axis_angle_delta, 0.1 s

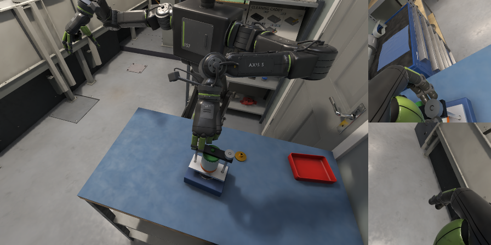R 438 -376 271, -1 0 -100, 92 -39 -1, 96, tips 15 -12 123, 24 105 124, 6 106 125, -10 40 66, -21 39 60. L 533 284 200, -1 0 -100, -89 -46 1, 24, tips 15 -26 124, 24 -66 125, 6 -66 125, -10 -42 58, -22 -41 53. Base. Camera 829 422 639, -57 -37 -74, -57 82 2

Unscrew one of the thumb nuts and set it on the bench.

right position: 0.0 0.0 0.0; thumb: 0.0 0.0 0.0; index: -0.1 0.0 0.0; ring: 0.0 0.0 0.0; little: 0.0 -0.1 0.1
left position: 0.1 -0.1 0.0; rotation: 0.00 0.00 1.00 26.5; gripper: 0.8; thumb: 0.2 -1.9 -0.5; index: -0.1 0.9 -0.2; middle: 0.0 0.8 -0.2; ring: 0.0 0.0 0.0; little: 0.0 0.0 0.0
